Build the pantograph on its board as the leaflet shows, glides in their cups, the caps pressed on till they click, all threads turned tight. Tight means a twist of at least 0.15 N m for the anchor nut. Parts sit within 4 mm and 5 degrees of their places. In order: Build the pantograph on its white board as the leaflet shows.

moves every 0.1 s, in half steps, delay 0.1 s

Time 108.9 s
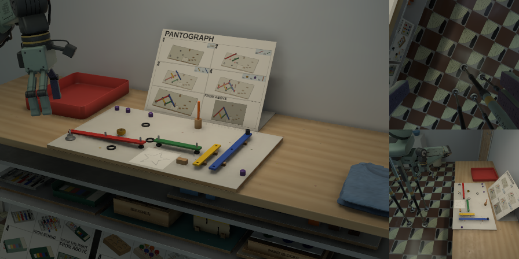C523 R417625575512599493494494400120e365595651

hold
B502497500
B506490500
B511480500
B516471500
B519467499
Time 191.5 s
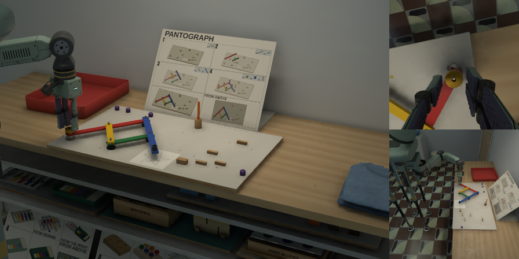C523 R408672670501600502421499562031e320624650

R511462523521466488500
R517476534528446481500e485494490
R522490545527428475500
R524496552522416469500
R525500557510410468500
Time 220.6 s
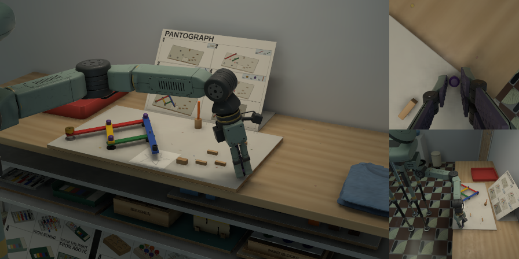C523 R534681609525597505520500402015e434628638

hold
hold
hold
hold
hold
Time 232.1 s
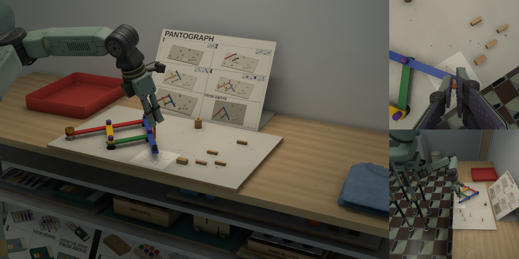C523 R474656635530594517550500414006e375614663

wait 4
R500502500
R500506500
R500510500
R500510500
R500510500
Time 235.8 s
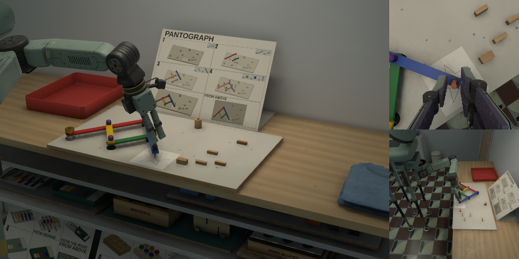C523 R474668635530594517550500414020e375619664

R500470500
R500448500
R498434503
R494424518502500501500
R491420533503500502500
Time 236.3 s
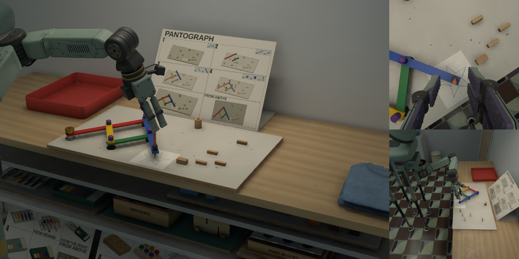C523 R473654637530594518550500414050e374612663

R485428548502500504500
R482440556502500504500
R484462547502498504500
R491480530502498504500
R496494517
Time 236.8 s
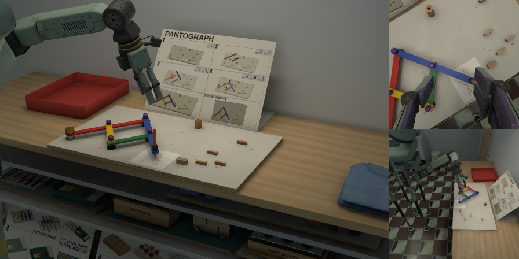C523 R470640648527594519551503414060e370606662

R498498506
hold
hold
hold
hold
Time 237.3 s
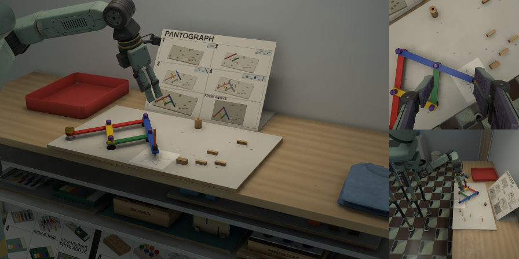C523 R469640649527594520551504414060e370606662

hold
hold
hold
hold
hold
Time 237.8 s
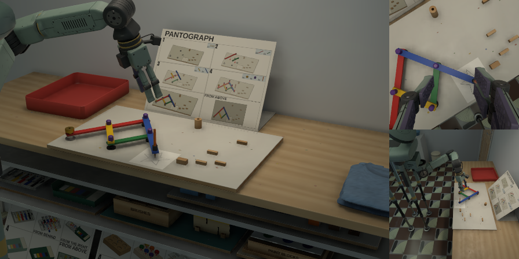C523 R469640649527594520551504414060e370606662

done
